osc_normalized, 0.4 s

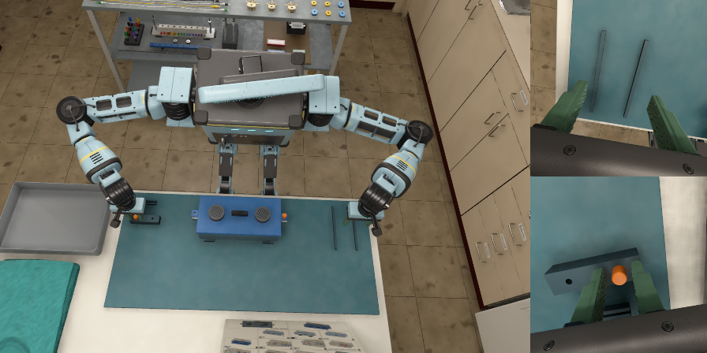R 368 -410 52, 1 0 -100, 1 -100 0, 29. L 405 393 165, 0 -1 -100, -2 -100 1, 68. Base. Camera 892 14 1358, -48 4 -88, -2 100 5

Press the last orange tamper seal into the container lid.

[0.000, -0.001, 0.004, 0.000, 0.000, 0.000, 0.87, 0.000, 0.000, 0.000, 0.000, 0.000, 0.000, -0.24, 0.000, 0.000, 0.000]
